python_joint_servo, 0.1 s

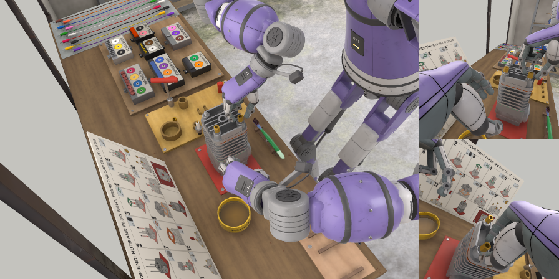R joints 99 15 -84 120 42 -111 103, 429 34 223, 4 -1 -100, 98 -17 4, 11, tips 15 28 124, 15 65 126, 6 43 73, -10 41 65. L joints 77 54 -55 81 123 -71 -27, 488 178 214, -40 -48 -78, -64 76 -13, 49, tips 15 -15 124, 24 -78 126, 6 -79 125, -10 -41 66. Torso joints 467. Base. Camera 678 537 891, -18 -57 -80, -89 43 -11
right.servo_j([1.724, 0.259, -1.469, 2.089, 0.729, -1.945, 1.798])
right.gripper.move(0.011)
right.move_thumb(0.015, 0.028, 0.124)
right.move_index(0.015, 0.065, 0.126)
right.move_middle(0.006, 0.043, 0.073)
right.move_ring(-0.010, 0.041, 0.065)
left.servo_j([1.340, 0.942, -0.954, 1.413, 2.151, -1.236, -0.476])
left.gripper.move(0.049)
left.move_thumb(0.015, -0.015, 0.124)
left.move_index(0.024, -0.078, 0.126)
left.move_middle(0.006, -0.079, 0.125)
left.move_ring(-0.010, -0.041, 0.066)
torso.move(0.467)
base.move(0.000, 0.000, 0.000)

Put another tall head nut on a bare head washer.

right.servo_j([1.823, 0.286, -1.500, 2.115, 0.824, -1.908, 1.836])
right.move_index(0.016, 0.065, 0.125)
right.move_ring(-0.010, 0.040, 0.066)
left.servo_j([1.342, 0.943, -0.954, 1.416, 2.151, -1.235, -0.474])
left.move_thumb(0.015, -0.014, 0.124)
left.move_middle(0.006, -0.079, 0.126)
left.move_ring(-0.010, -0.041, 0.065)
